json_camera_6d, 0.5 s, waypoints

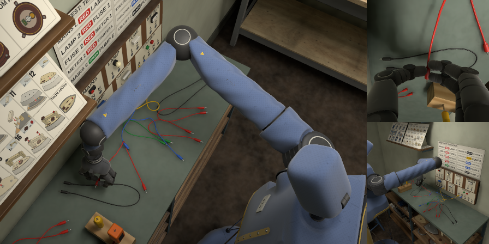R -348 240 1449, -11 60 79, 97 23 -4, 2, tips 0 -14 158, 15 9 160, -15 12 159. Base. Camera 1489, 7 -48 -87
{"arm": {"position": [-0.348, 0.240, 1.449], "rotation": [0.206, -0.767, 0.607, 0.973, 0.228, -0.041], "gripper": 0.002, "thumb": [0.000, -0.014, 0.158], "index": [0.015, 0.009, 0.160], "middle": [-0.015, 0.012, 0.159]}, "base": [0.000, 0.000, 0.000]}

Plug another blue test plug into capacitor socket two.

{"arm": {"position": [-0.348, 0.240, 1.448], "rotation": [0.210, -0.769, 0.604, 0.971, 0.235, -0.039], "gripper": 0.000, "thumb": [0.000, -0.006, 0.154], "index": [0.015, 0.002, 0.156], "middle": [-0.015, 0.008, 0.157]}, "base": [0.000, 0.000, 0.000]}
